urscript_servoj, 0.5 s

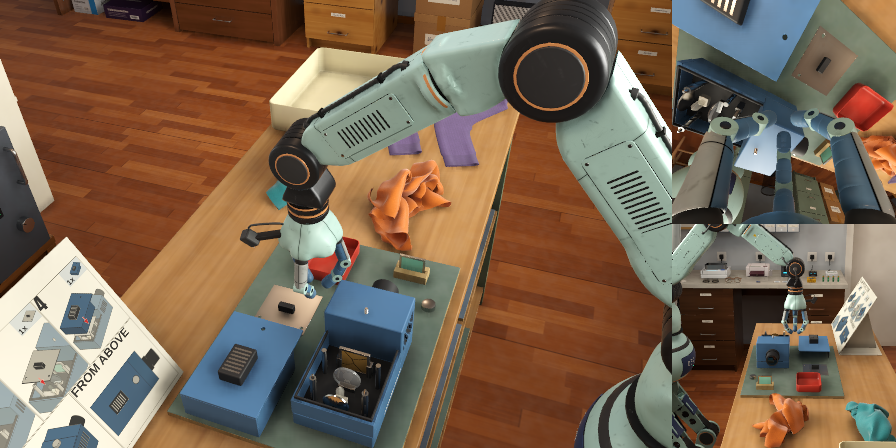R joints -3 25 95 -4 51 89, 505 13 962, 0 -5 -100, 11 -99 5, 20, tips 0 -18 146, 15 9 145, -16 9 145. Torso joints 265. Base. Camera 136 634 1679, 36 -68 -64, -89 -45 -2
servoj([-0.0466, 0.4423, 1.6567, -0.0668, 0.8952, 1.5489])
rq_move(219)
set_thumb([0.000, -0.018, 0.146])
set_index([0.015, 0.009, 0.145])
set_middle([-0.016, 0.009, 0.145])
set_torso([0.265])
set_base([0.000, 0.000, 0.0000])

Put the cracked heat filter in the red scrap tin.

servoj([-0.1825, 0.2837, 1.9703, -0.1599, 0.7607, 1.7576])
rq_move(240)
set_thumb([0.000, -0.012, 0.144])
set_index([0.009, 0.005, 0.143])
set_middle([-0.009, 0.005, 0.143])
